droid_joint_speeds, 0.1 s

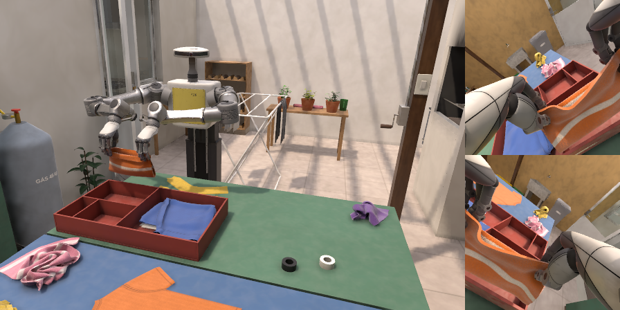R joints 67 54 -63 115 44 -81 76, 693 -161 1054, 6 0 -100, 100 -1 6, 5, tips 17 39 134, 20 60 135, 6 60 136, -12 54 132. L joints 82 39 -78 108 47 -81 89, 694 17 1053, 5 0 -100, -100 1 -5, 3, tips 17 -39 134, 23 -58 136, 5 -60 137, -12 -52 132. Torso joints 750. Base. Camera 1956 820 1595, -90 -26 -34, -29 96 2

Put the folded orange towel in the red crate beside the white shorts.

[-0.02, -0.04, -0.02, -0.09, -0.03, 0.05, -0.03, 1.00, 0.000, 0.000, 0.000, 0.000, 0.000, 0.000, 0.000, 0.000, 0.000, 0.000, 0.000, 0.000, -0.02, -0.04, -0.02, -0.10, -0.03, 0.05, -0.03, 1.00, 0.000, 0.000, 0.000, 0.000, 0.000, 0.000, 0.000, 0.000, 0.000, 0.000, 0.000, 0.000, 0.000, 0.000, 0.000, 0.00]
